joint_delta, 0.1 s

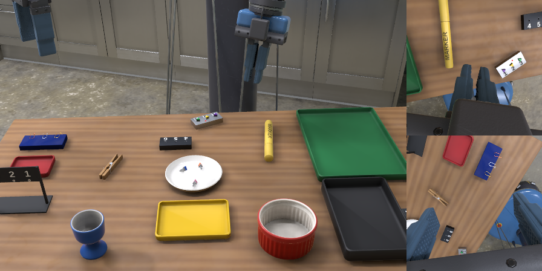R joints -11 33 79 0 -107 -137, 621 -110 232, 7 1 -100, -53 -85 -5, 94. L joints 9 -10 115 7 -91 -3, 426 240 127, 26 -8 -96, 7 -99 11, 10. Torso joints 845. Camera 1246 491 547, -76 -34 -55, -39 92 -3

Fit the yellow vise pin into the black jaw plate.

R500500499500500500500 L506500487540516340501
